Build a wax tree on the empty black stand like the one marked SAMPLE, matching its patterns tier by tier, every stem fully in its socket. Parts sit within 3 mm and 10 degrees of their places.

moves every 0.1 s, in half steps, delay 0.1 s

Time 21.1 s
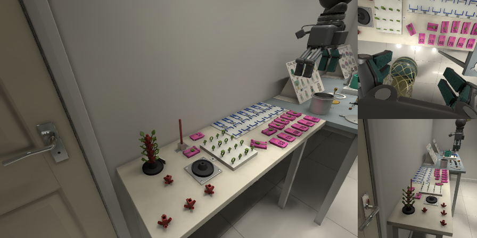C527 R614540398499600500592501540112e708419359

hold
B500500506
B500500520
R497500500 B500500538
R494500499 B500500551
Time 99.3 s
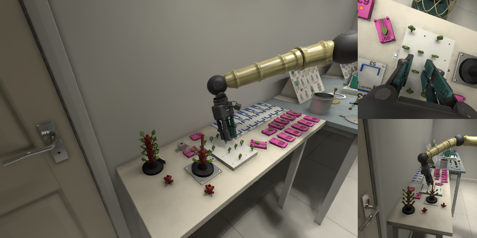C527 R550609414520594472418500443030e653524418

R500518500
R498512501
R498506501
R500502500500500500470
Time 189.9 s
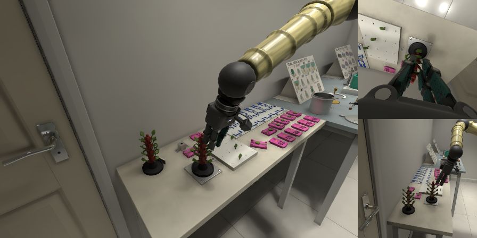C527 R523583369481594527418500443016e634487404

hold
hold
R500498497
R502494496
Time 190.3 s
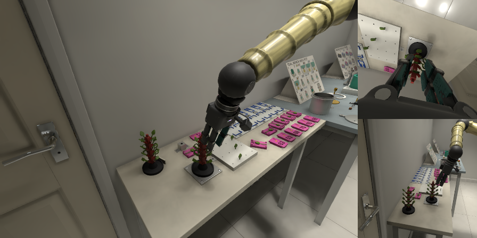C527 R523583369481594527418500443030e634487404

R506480491
R513462483
R534454486496500498500e531476505
R568460498487500492500e566486524
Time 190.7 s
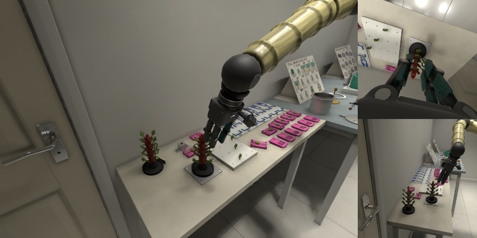C527 R525577367481594527418500443030e635484403

R591486524476500483500e584512538
R594526546463500472500e583550547
R584562558454500467500e567580545
R569580561450500465500e548596539
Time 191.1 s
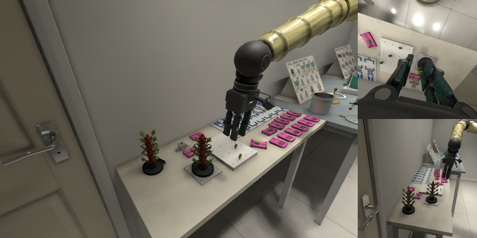C527 R544577373495600506418499443030e652486411

R556588558454500467500e525594529
R545594549462500471500e508588519
R532590534473500480500e498576511
R517574517489498491500e497556507
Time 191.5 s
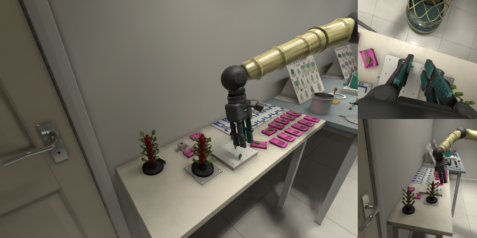C527 R555597384517595475418500443030e659506417

R506550505e497528502
R502526499e496512501
R500512500
R500504500500502500500
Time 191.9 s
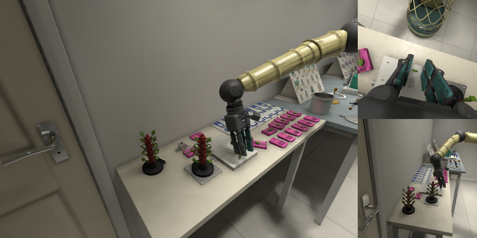C527 R557606386519594472418500442030e658515418

R500500500
hold
hold
hold
hold
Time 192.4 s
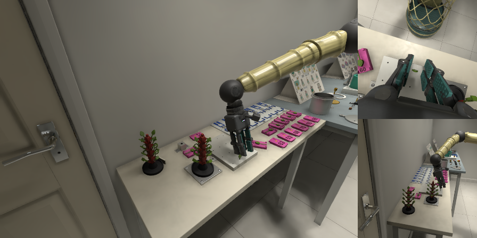C527 R557607386519594472418500443030e658515418

R500508500
R499518498
R499524498
R500524500
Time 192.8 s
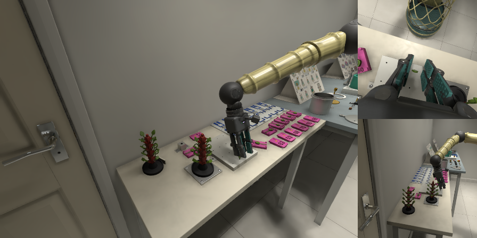C527 R557610386519594472418500443030e657516418

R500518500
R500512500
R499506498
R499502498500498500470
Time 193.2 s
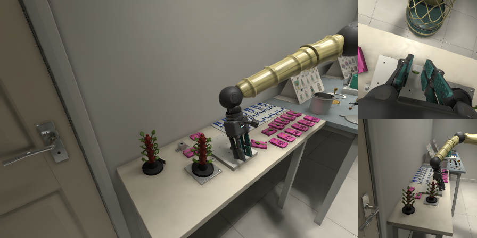C527 R557613386519594472418500443030e657517418

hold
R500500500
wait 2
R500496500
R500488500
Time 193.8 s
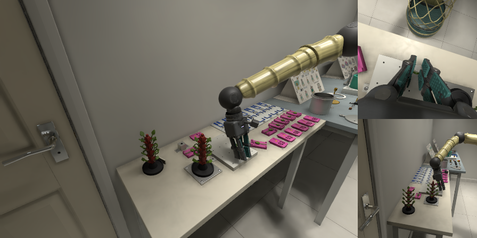C527 R557613386519594472418500442017e656517418

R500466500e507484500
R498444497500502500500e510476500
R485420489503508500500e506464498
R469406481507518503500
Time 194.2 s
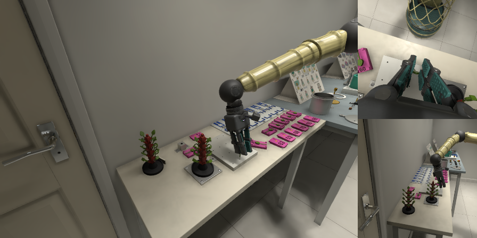C527 R556604386519594472417500444018e658514418

R451410466517540507500
R439414455527564510500e480416480
R433426452531574509500e463410470
R432434453535576507500e441404456
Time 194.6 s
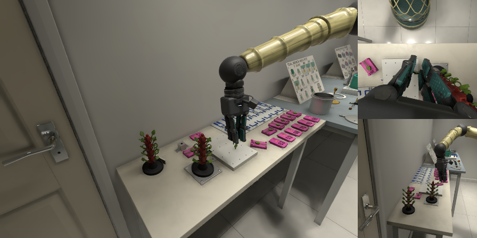C527 R545585378505598483403501477017e655499415

R427440454536576502500e417402439
R422444453535580494500e389404417
R417452456535580490500e373430409
R412466462532576487500e366464406
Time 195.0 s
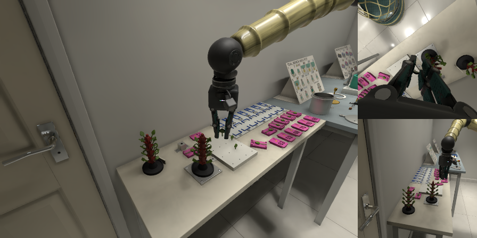C527 R528572368504600507407501536017e637478402

R412478470529572482500e363484399
R411502485522562482500e370512404
R410530501517548486500e386544420
R440546519510528490500e426554455
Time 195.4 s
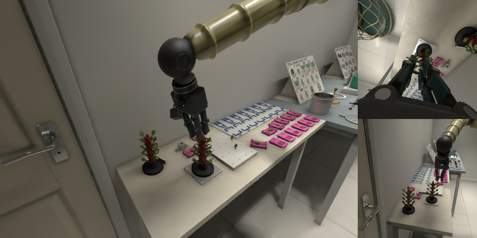C527 R509569363524595519436501577017e608474381

R478548528505510497500
R503534528
R508518514
R503506505
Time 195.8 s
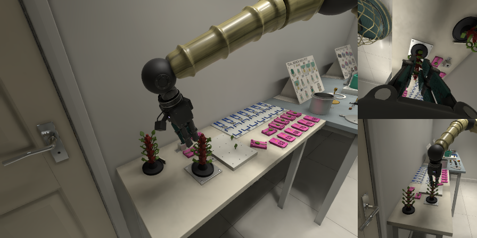C527 R504578368529594520443500582017e598483376

R501502502500500500500
hold
hold
hold
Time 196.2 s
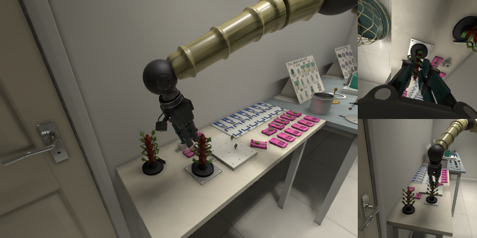C527 R504578369528594520443500582017e598483376

hold
R500500500
hold
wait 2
R500500503
